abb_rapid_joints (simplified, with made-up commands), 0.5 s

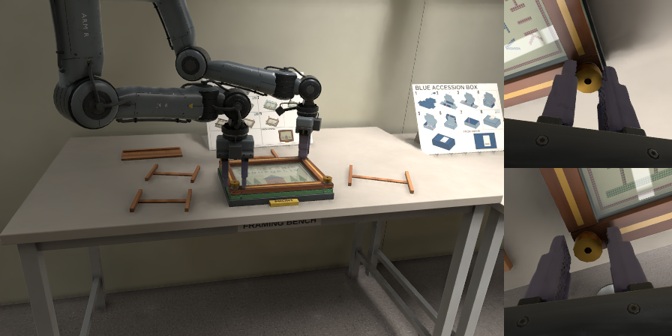R joints -6 5 -47 95 34 -87 97, 294 -29 67, 0 0 -100, 100 10 0, 38. L joints 12 -1 -1 73 1 -86 -15, 499 234 68, 0 0 -100, 26 97 0, 24. Torso joints 639. Base. Camera 371 -981 485, -3 93 -37, 100 4 3
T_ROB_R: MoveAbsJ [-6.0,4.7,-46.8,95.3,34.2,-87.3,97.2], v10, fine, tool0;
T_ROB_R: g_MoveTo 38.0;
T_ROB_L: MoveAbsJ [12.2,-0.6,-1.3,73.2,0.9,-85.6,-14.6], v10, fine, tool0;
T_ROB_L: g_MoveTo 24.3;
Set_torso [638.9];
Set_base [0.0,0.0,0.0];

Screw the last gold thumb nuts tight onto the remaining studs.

T_ROB_R: MoveAbsJ [-7.4,6.1,-40.8,97.1,4.3,-87.6,57.7], v50, fine, tool0;
T_ROB_L: MoveAbsJ [14.1,3.5,-0.2,70.5,-30.9,-83.7,-49.2], v40, fine, tool0;
T_ROB_L: g_MoveTo 0.0;
Set_base [-0.1,0.0,0.0];
